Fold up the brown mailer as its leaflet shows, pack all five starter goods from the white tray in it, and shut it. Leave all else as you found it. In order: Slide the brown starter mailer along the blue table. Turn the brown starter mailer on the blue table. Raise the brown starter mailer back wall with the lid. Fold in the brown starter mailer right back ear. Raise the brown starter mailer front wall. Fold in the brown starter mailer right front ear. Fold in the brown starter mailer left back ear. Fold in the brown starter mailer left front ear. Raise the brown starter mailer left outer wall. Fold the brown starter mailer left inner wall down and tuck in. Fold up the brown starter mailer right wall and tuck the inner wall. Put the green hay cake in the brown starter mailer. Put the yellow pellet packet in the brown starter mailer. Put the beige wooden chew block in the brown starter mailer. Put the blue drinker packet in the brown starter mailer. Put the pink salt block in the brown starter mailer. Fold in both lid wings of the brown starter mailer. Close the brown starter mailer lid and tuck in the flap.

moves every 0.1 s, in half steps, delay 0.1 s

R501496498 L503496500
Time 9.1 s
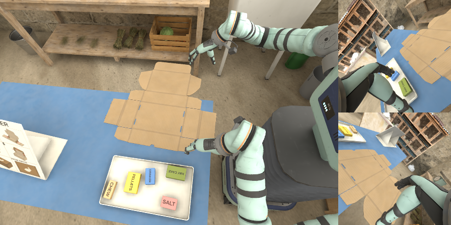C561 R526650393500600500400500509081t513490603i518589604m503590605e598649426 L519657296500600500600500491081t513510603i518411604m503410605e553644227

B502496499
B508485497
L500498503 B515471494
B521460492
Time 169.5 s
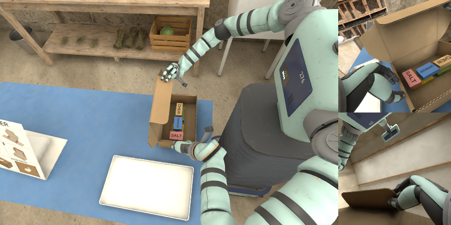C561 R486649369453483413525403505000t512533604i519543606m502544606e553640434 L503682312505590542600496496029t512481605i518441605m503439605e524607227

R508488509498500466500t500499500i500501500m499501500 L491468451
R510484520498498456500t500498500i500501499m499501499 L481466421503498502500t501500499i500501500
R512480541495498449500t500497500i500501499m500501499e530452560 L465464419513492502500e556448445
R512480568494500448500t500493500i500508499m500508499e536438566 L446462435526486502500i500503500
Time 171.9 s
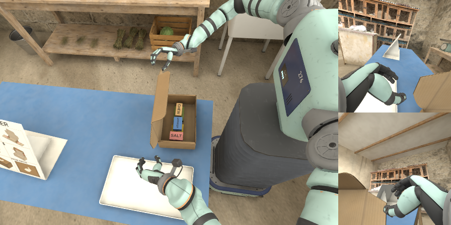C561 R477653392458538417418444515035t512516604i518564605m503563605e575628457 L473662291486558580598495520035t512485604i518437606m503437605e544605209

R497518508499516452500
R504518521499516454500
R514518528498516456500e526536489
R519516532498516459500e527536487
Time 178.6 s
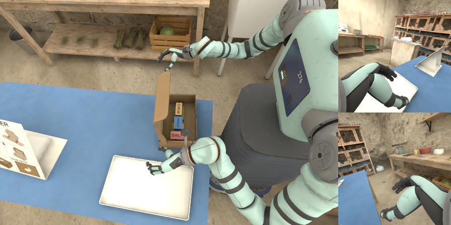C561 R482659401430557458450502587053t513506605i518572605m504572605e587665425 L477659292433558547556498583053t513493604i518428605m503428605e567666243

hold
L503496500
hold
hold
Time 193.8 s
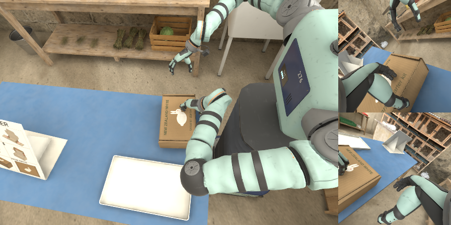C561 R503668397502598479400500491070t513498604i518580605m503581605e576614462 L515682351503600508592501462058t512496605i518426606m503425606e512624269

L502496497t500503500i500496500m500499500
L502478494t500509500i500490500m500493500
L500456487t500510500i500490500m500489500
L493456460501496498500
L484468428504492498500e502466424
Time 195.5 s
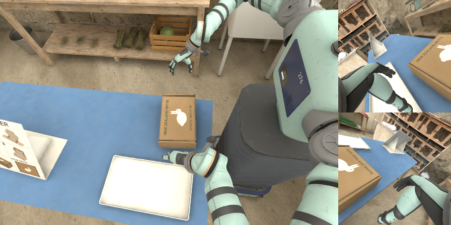C561 R503668396502598479400500491070t513498604i518580605m503581605e576614462 L499667294504598521598500482079t512507604i518415606m503415606e537596213

hold
L503498500
hold
hold
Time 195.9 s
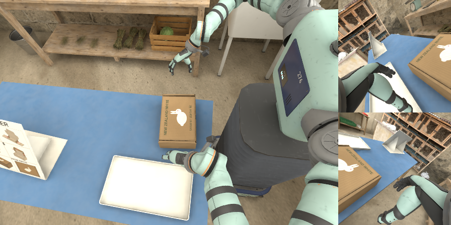C561 R503668396502598479400500491070t513498604i518580605m503581605e576614462 L499667294504598521598500482079t512507604i518415606m503415606e537597213

hold
hold
hold
hold
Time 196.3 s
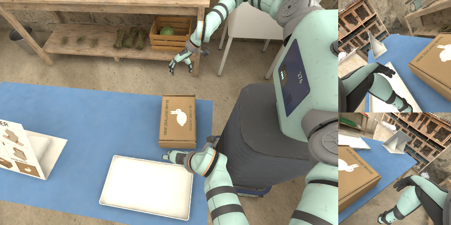C561 R503668397502598479400500491070t513498604i518580605m503581605e576614462 L499668294504598521598500482079t512507604i518415606m503415606e537597213

hold
hold
hold
hold
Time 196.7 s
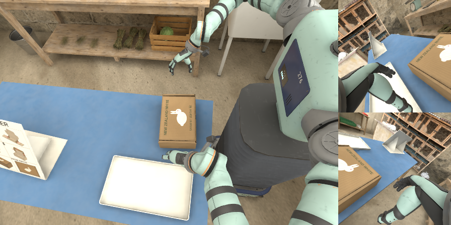C561 R503668396502598479400500491070t513498604i518580605m503581605e576614462 L499668294504598521598500482079t512507604i518415606m503415606e537597213

done
